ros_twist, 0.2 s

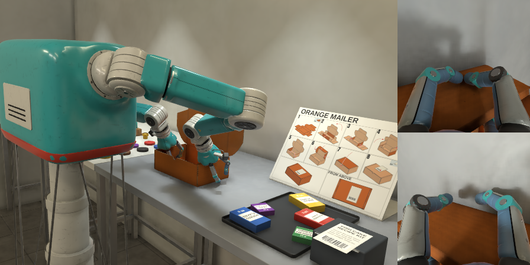R 474 -186 26, 49 -6 -87, -59 71 -38, 46, tips 0 -30 123, 30 0 123, 0 30 123, -30 0 123. L 480 61 29, 48 5 -87, 62 68 38, 12, tips 0 10 116, 11 0 117, 0 -16 117, -15 0 119. Base. Camera -454 -991 448, 70 68 -21, 71 -71 4

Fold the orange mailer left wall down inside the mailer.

right_twist: {linear: {x: 0.000, y: 0.000, z: 0.000}, angular: {x: 0.00, y: 0.00, z: 0.00}}
right_gripper: {position: 0.050}
right_thumb: {thumb_x: 0.000, thumb_y: 0.000, thumb_z: 0.000}
right_index: {index_x: 0.000, index_y: 0.000, index_z: 0.000}
right_middle: {middle_x: 0.000, middle_y: 0.000, middle_z: 0.000}
right_ring: {ring_x: 0.000, ring_y: 0.000, ring_z: 0.000}
left_twist: {linear: {x: 0.000, y: 0.000, z: 0.000}, angular: {x: 0.00, y: 0.00, z: 0.00}}
left_gripper: {position: 0.000}
left_thumb: {thumb_x: 0.000, thumb_y: 0.104, thumb_z: 0.053}
left_index: {index_x: 0.100, index_y: 0.000, index_z: 0.055}
left_middle: {middle_x: 0.000, middle_y: 0.000, middle_z: 0.000}
left_ring: {ring_x: 0.000, ring_y: 0.000, ring_z: 0.000}
cmd_vel: {linear: {x: 0.000, y: 0.000}, angular: {z: 0.00}}
